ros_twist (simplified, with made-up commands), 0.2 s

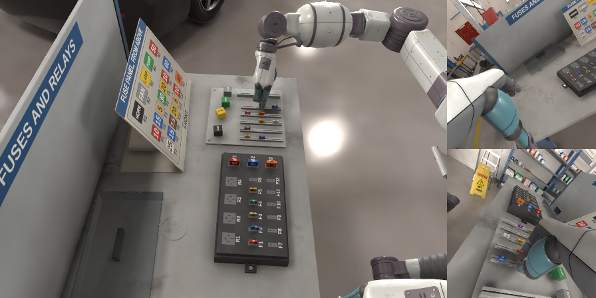R 628 -514 31, 3 9 -100, 26 96 10, 0, tips 22 48 153, 25 68 155, 9 56 78. L 501 248 288, 0 0 -100, -100 0 0, 119, tips 22 14 152, 30 -130 154, 6 -130 154. Camera 740 411 905, 1 -63 -77, -100 -4 1

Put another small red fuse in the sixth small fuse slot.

right_twist: {linear: {x: 0.000, y: 0.000, z: 0.010}, angular: {x: 0.00, y: 0.00, z: 0.00}}
right_gripper: {position: 0.000}
right_thumb: {thumb_x: 0.000, thumb_y: 0.000, thumb_z: 0.000}
right_index: {index_x: 0.000, index_y: 0.000, index_z: 0.000}
right_middle: {middle_x: 0.000, middle_y: 0.000, middle_z: 0.000}
left_twist: {linear: {x: 0.000, y: 0.000, z: 0.000}, angular: {x: 0.00, y: 0.00, z: 0.00}}
left_gripper: {position: 0.119}
left_thumb: {thumb_x: 0.000, thumb_y: 0.000, thumb_z: 0.000}
left_index: {index_x: 0.000, index_y: 0.000, index_z: 0.000}
left_middle: {middle_x: 0.000, middle_y: 0.000, middle_z: 0.000}
